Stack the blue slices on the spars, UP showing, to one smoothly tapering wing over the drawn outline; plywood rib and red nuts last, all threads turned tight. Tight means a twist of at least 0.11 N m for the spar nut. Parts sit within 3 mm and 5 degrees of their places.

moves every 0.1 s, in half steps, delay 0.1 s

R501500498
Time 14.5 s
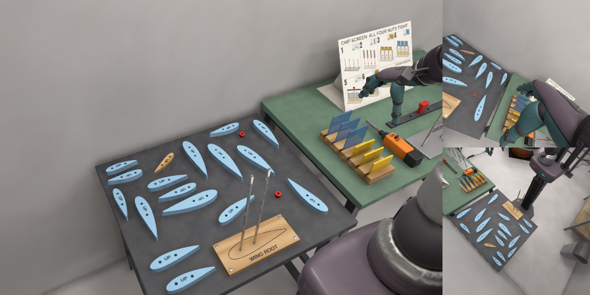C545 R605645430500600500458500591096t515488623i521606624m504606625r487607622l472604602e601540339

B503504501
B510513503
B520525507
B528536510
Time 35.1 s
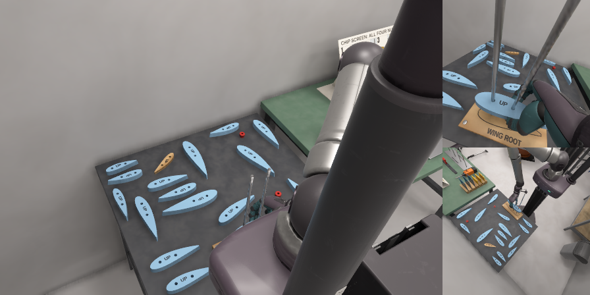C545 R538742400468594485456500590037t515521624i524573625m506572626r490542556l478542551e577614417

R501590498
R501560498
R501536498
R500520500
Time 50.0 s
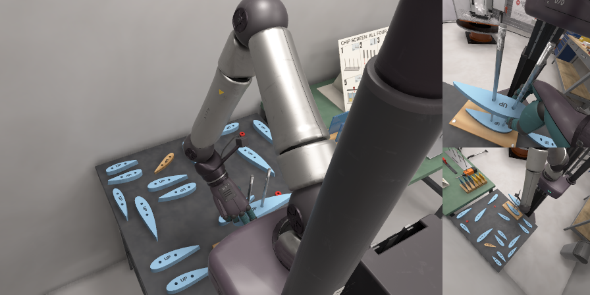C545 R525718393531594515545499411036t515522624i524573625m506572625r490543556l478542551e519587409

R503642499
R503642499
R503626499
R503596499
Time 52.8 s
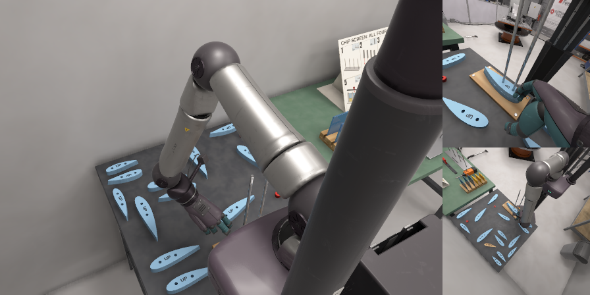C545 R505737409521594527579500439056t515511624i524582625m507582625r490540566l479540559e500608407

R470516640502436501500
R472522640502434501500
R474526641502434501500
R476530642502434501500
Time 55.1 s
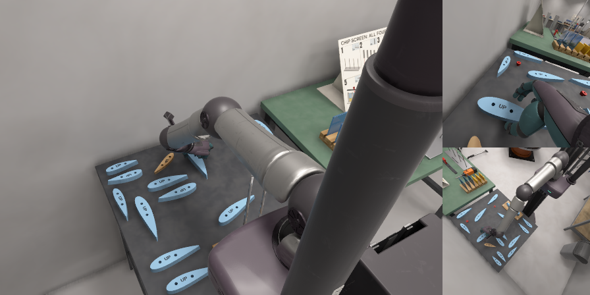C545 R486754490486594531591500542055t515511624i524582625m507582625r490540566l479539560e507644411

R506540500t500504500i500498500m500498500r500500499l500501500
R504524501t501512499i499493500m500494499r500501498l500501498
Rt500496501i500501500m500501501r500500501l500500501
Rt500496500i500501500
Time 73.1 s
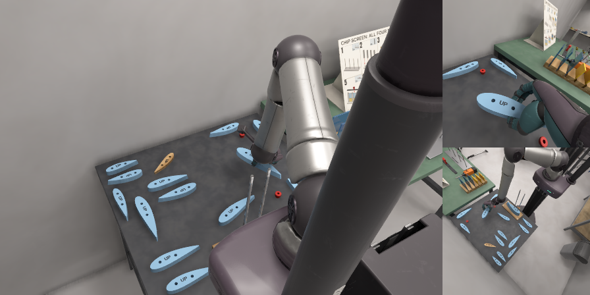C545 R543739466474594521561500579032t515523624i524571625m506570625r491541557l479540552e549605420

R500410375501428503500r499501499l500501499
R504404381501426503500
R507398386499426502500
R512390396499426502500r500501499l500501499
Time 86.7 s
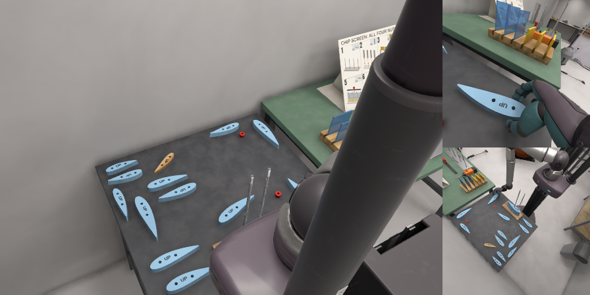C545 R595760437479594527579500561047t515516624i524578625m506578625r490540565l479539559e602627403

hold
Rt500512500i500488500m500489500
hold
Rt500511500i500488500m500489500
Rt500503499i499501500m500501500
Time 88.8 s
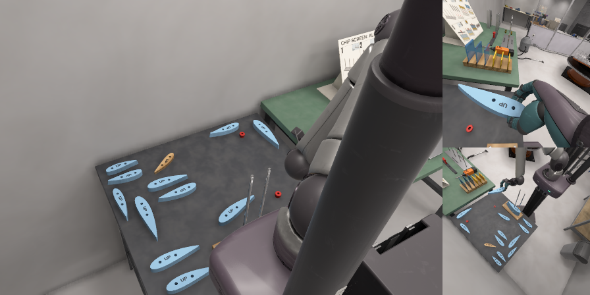C545 R576707420498594535600500506032t515524624i524571625m506571625r490541557l478542552e581577399

R434376438497574501500e443400438
R432380437499574502500e449410432
R428382438499572502500e454420430
R423384440499572502500e458430431
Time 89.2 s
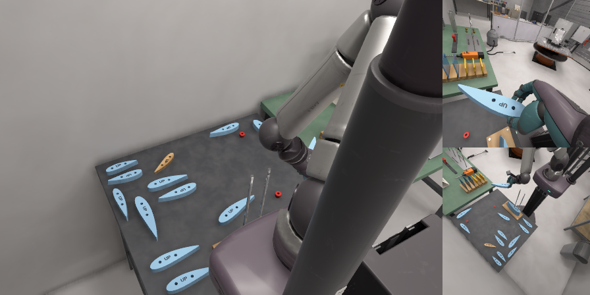C545 R565684409514594532591500459032t515524624i524571625m506571625r490542556l478542551e572561388

R414390443499572502500e462444439
R403398444497574501500
R391416442497572501500
R377440440497570501500
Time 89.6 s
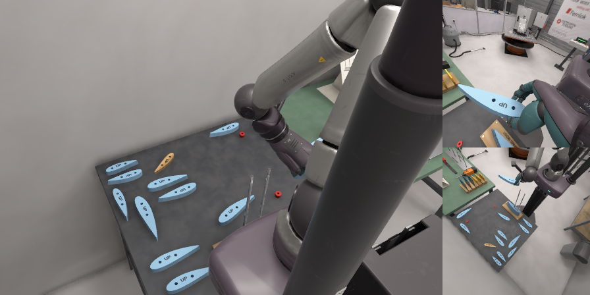C545 R550666399526594523567500426032t515524624i524571625m506571625r490542556l478542551e565552379

R376466437499556502500
R383490440499538502500
R404504447499522502500
R426512456
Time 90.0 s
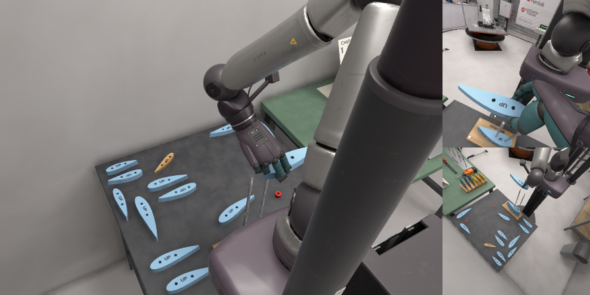C545 R531662388531594516546500411032t515524624i524571625m506571625r490542556l478542551e558553383

R453510471
R476506483e489512520
R492502493
hold
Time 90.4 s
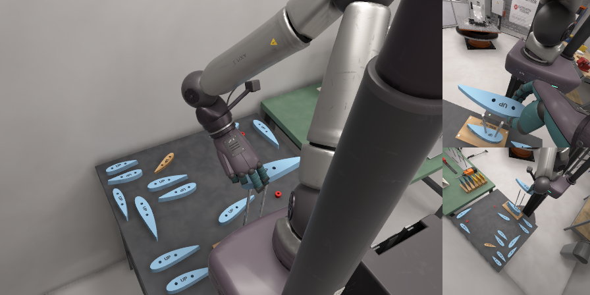C545 R525664385531594515544500410032t515524624i524571625m506571625r490542556l478542551e554555387

hold
Rt503522494r500501500
hold
R503500499
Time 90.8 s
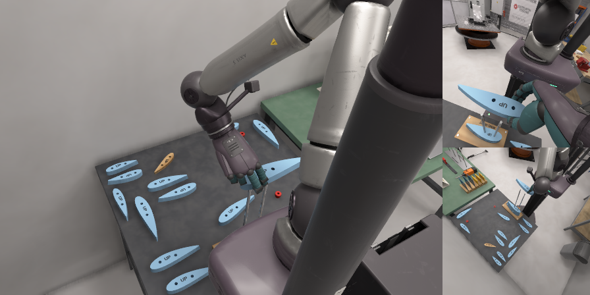C545 R525664385530594515544500410032t515524624i524571625m506570625r490543556l478542551e555555387

hold
R504500499
hold
hold
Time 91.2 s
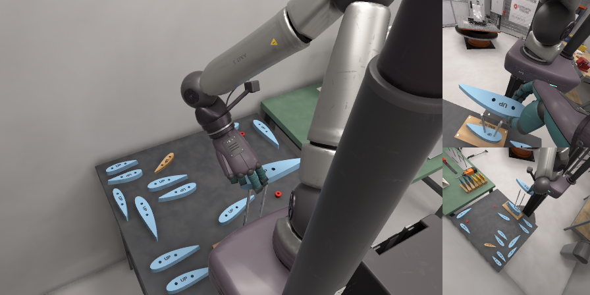C545 R525664385530594515544500410032t516524624i524571625m506570625r490543556l478541551e555555387

hold
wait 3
R501502522500498500500
R501506540500496500500
R502510545
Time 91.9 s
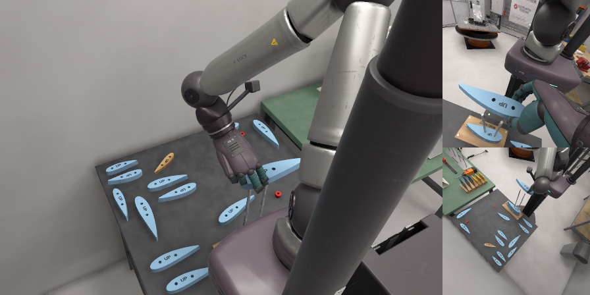C545 R525664387530594515544500410032t516524624i524571625m506570625r490543556l478541551e555556388

R502512532500496500500
R501512517
R501510504
R500508500
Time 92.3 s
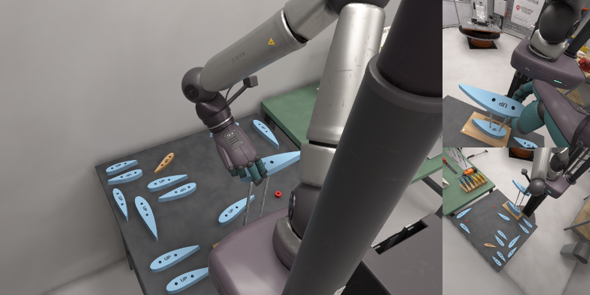C545 R525666392530594515546500411032t516524624i524571625m506570625r490543556l478541551e554559391

R501510498
R503510499
R503510499
R503506499
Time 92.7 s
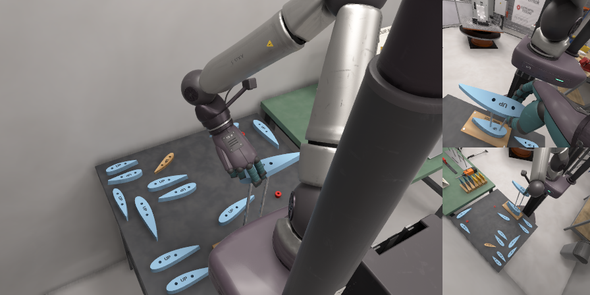C545 R525668392530594516546500411032t516524624i524571625m506570625r490543556l478541551e554560393

hold
hold
Rt501522494m499490497
hold
hold
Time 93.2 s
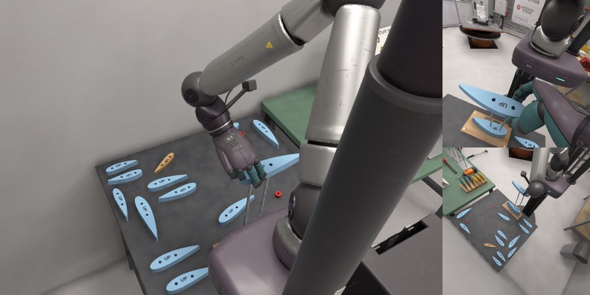C545 R525669392530594516546500411032t515524624i524571625m506570625r490543556l478541551e554560393

R501524503
R503544505
R503542503
R502520501
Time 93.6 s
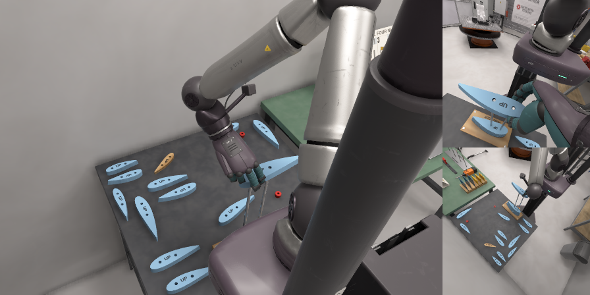C545 R525674393530594515546500411032t515524624i524571625m506571625r490543556l478541551e553563397

R501504492
R498500487
R496500492
R497500501
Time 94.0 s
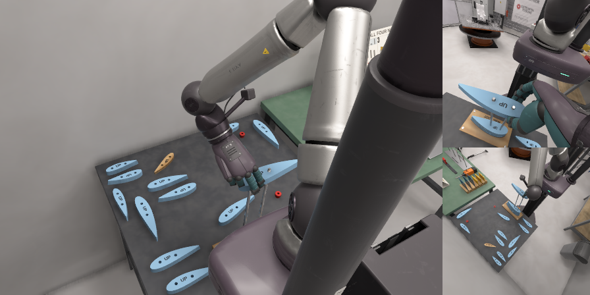C545 R524674392530594516546500411032t516523624i524571625m506570625r490543556l478541551e552563397

R506498502
R511500498
R509502497
R501506498
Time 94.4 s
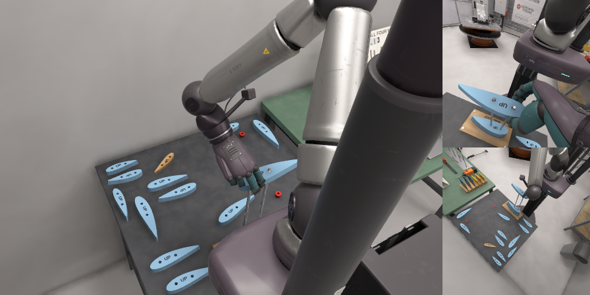C545 R525675392530594516546500411032t515523624i524570625m506570625r490543556l478541551e552563397

R498506499
hold
R501502498
hold
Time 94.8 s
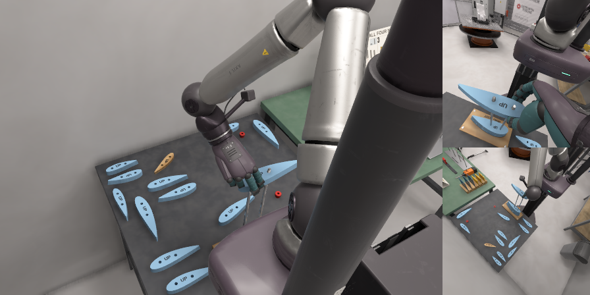C545 R525676392530594516546500411032t515523624i524570625m506570625r490543556l478541551e552564398

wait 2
R503516499
R501546498
R501582498
R500610500
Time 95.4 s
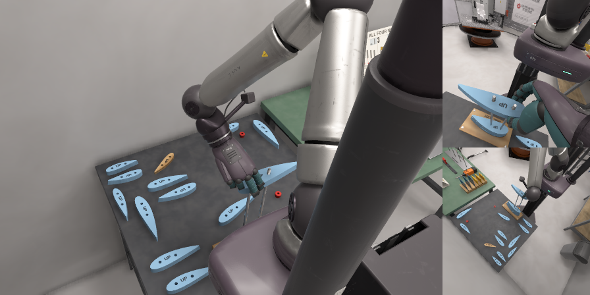C545 R525680392530594516546500411032t515523624i524570625m506570625r490543556l478541551e550568402

R501626498
R501634498
R501636496
R501636496
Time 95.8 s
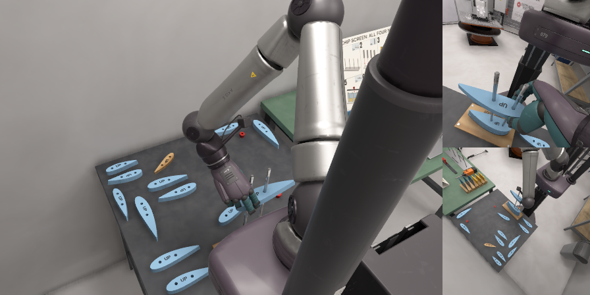C545 R524701392530594515546500411032t515523624i524571625m506570625r490543556l478541551e543585413

R501634498
R501634498
R501620498
R501594496
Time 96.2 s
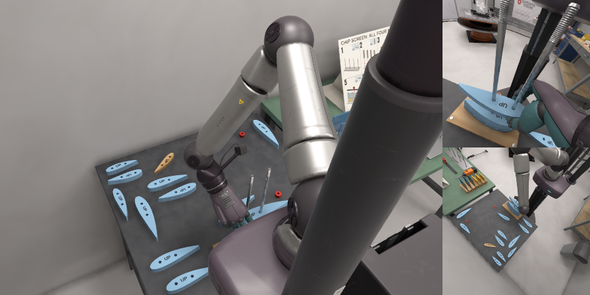C545 R524727392531594515546500411032t515523624i524571625m506570625r490543556l478541551e535604419

R501562496
R501536498
R501518498
R501508498500500500500
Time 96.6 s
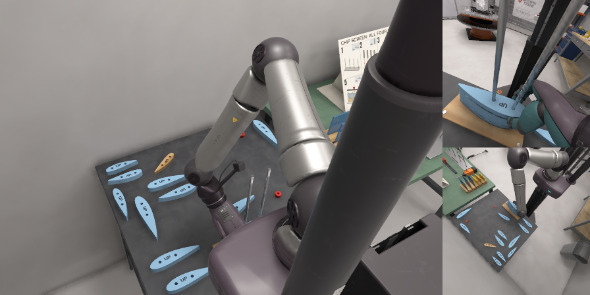C545 R524735392530594516546500411032t515523624i524571625m506570625r490543556l478541551e533611421

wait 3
Rt501512498i499494499m500495499
R501498498t499500500i500499500m500499500
Rt500498500i500502500m500502500
Rt500496500i500504500m500504500
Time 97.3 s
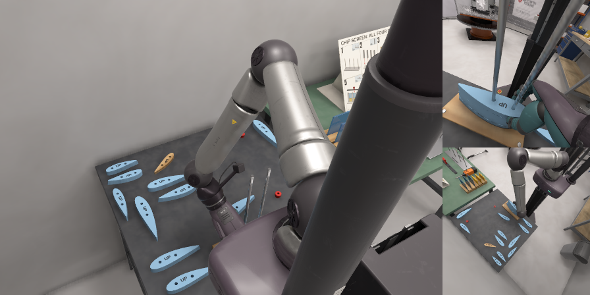C545 R524736392531594516546500411035t515521625i524572626m506571625r490543556l478541551e533612421

Rt500492500i500509500m500509500r500499502l500499501
Rm500508500r500500504l501497503
Rt500495500i500505500r500499503l501498505
Rt500499500i500501500r500498506
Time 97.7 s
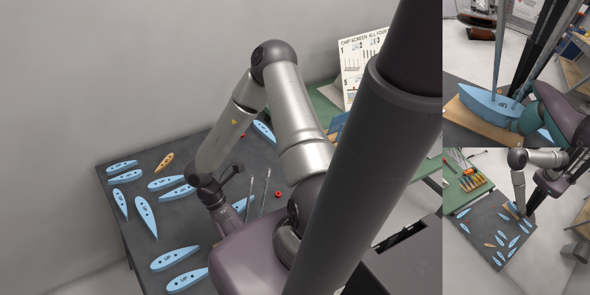C545 R524735392530594516546500411051t515514625i524580626m506580625r490542559l479539554e533612421

hold
Rr500500503l500501503
R487490494500496500500r500500502
R462476481500490500500r500500502l500500502
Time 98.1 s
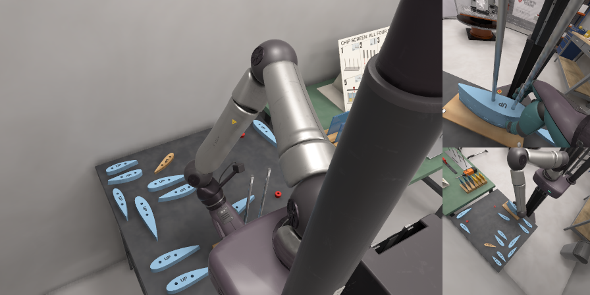C545 R524735392530594516546500411051t515514625i524580626m506580625r490541564l478540557e533611421

R428464476500474500500l500500502
R401462475500454500500r500500502
R384474493500436500500l501500501
R380494519500428500500
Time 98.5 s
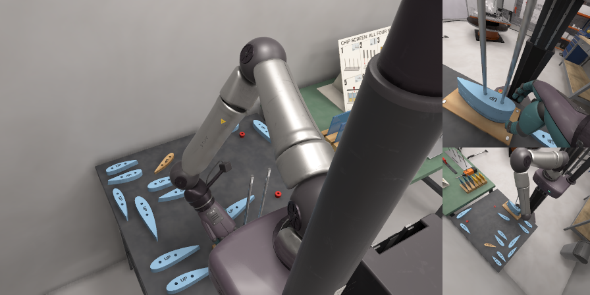C545 R512730389527594520561500421051t515514625i524580626m506580625r490541566l478540559e519609417

R382514543500426500500
R389526555500426500500
R393534561502424501500
R395540562502424501500
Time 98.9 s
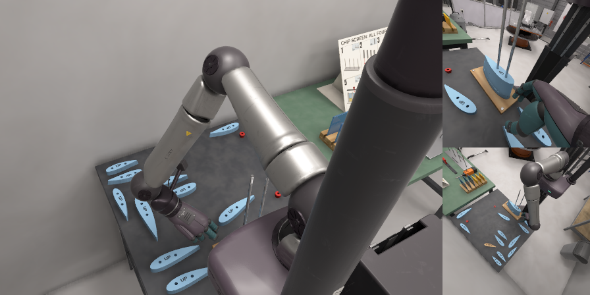C545 R492732396516594529588499453051t515514625i524580626m506580625r490541566l479540560e502614410

R397546562502424501500
R397552562502424501500
R398554565501424503500
R401558564499424502500
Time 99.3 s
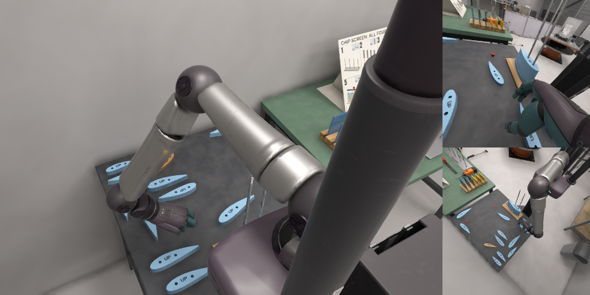C545 R473740407502594534600499495051t515514625i524580626m506580625r490541566l479540560e490622402

R406556561499430502500
R416552556502440501500
R429544548502456501500
R445534538501472503500
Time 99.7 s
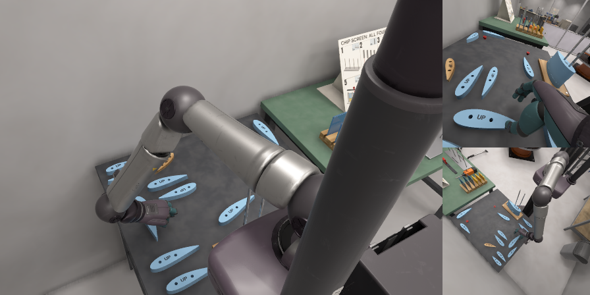C545 R456750417489594532594499533051t515514625i524580626m506580625r490541566l479540560e484630396

R464524526
R482512515501494503500
hold
hold
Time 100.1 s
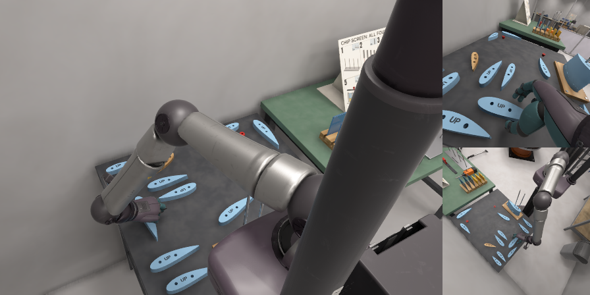C545 R450754421486594531591500542051t515514625i524580626m506580625r490541566l479540560e483634395

hold
hold
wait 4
R508518503t500503500i499498500m500499500
R509534505t501511498i499494499m500495499r500500498l500500499
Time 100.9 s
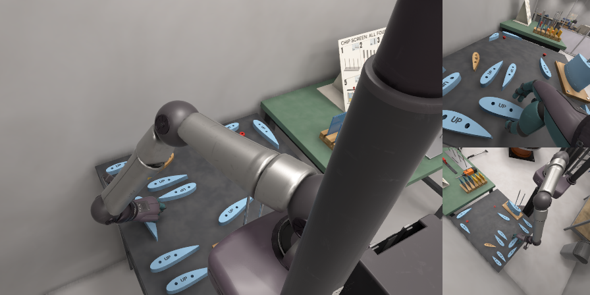C545 R450754421486594531591500542051t515514625i524580626m506580625r490541566l479540560e483635395

R509538505498498499500t500504500i500498500m500498500r500500499l500499500
R505524504t500512498i500494499m500494499r500500498l500500498
Rt499496500i500501500m500500501r500500501l500500501
Ri500501500
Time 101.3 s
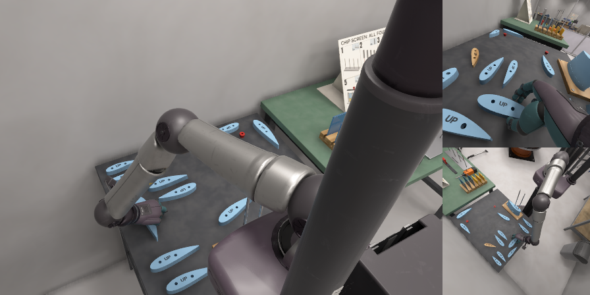C545 R451760422486594530591500543036t515524624i523574625m506575625r490540565l479539558e483639394

Rt500493501
hold
hold
Rt500512500i500488500m500488500
Rt500513500
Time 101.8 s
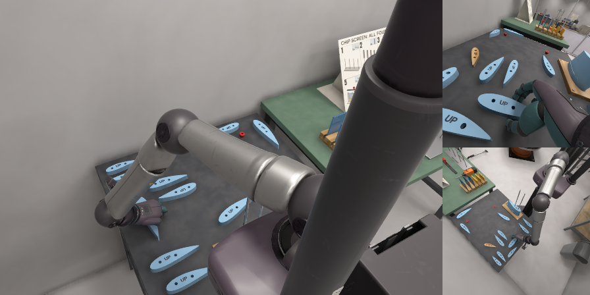C545 R451760422486594530590500543041t515519625i524575625m506575626r490541566l479539560e483639394

Rt500512500i500488500m500489500
Rt501506498i500500499m500499498r500500499l500500499
Rt501515496i499497498m500496497r500500497l500500497
Rt502524492i498493497m500492495
